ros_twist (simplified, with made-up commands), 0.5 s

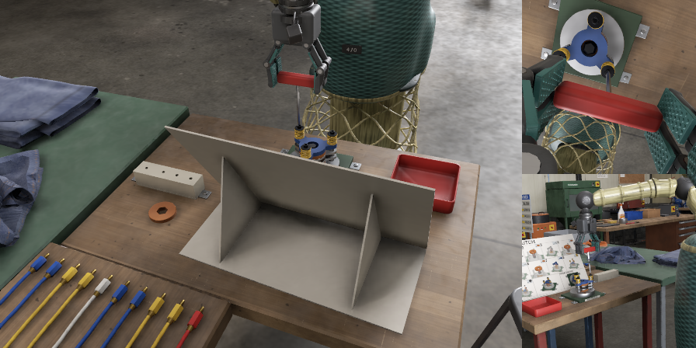R 730 8 220, 0 0 -100, -1 -100 0, 83. Camera 1534 289 658, -71 -34 -62, -38 92 -7

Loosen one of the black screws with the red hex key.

twist: {linear: {x: -0.002, y: 0.000, z: -0.007}, angular: {x: 0.00, y: 0.00, z: 0.00}}
gripper: {position: 0.073}
